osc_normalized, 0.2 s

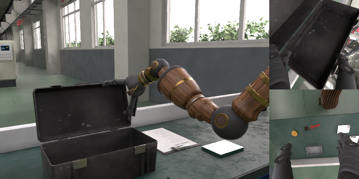R 435 -370 499, 0 0 -100, 0 100 0, 126, tips 0 -75 145, 23 74 147, 0 74 147, -23 74 147. L 732 471 267, 68 47 -56, 34 47 81, 126, tips 0 76 145, 23 -101 131, 0 -74 147, -23 -103 129. Camera -182 930 469, 85 -51 -16, -52 -86 -1

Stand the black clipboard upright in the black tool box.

[0.000, -0.002, 0.000, 0.000, 0.000, -0.001, -1.00, 0.000, 0.000, 0.000, 0.000, 0.000, 0.000, 0.000, 0.000, 0.000, 0.000, 0.000, 0.000, -0.041, -0.163, -0.107, -0.183, 0.092, 0.086, -1.00, 0.000, 0.000, 0.000, 0.000, 0.000, 0.000, 0.000, 0.000, 0.000, 0.000, 0.000, 0.000]
